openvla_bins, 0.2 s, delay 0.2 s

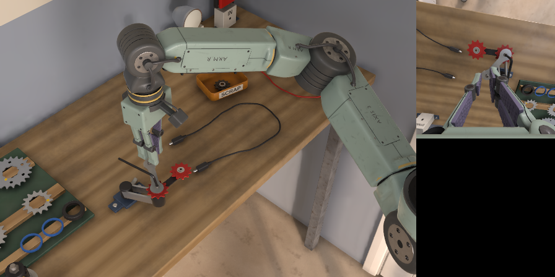R -110 22 1105, 1 69 72, -57 60 -57, 16. Camera 940, 0 -69 -72

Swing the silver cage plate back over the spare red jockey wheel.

122 130 130 128 97 94 34
